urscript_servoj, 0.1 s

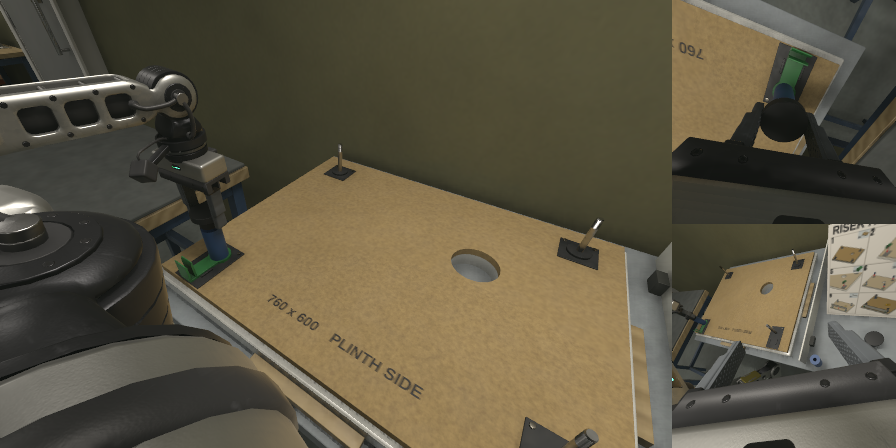R joints 92 108 -50 134 -45 66 0, 297 -259 1137, 52 62 -58, 63 -74 -22, 110. L joints 80 120 -82 112 -86 87 -167, 204 552 906, 0 0 -100, -36 93 0, 52. Torso joints 346. Base. Head 50 38. Camera 96 66 1232, 51 60 -62, 77 -64 0
servoj([1.5974, 1.8859, -0.8766, 2.3313, -0.7787, 1.1587, 0.0023]) # right
rq_move(0) # right
servoj([1.3960, 2.0945, -1.4312, 1.9465, -1.4975, 1.5230, -2.9164]) # left
rq_move(135) # left
set_torso([0.346])
set_base([0.000, 0.000, 0.0000])
set_head([0.8722, 0.6637])

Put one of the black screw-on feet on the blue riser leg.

rq_move(109) # left
set_base([0.000, 0.000, -0.0002])
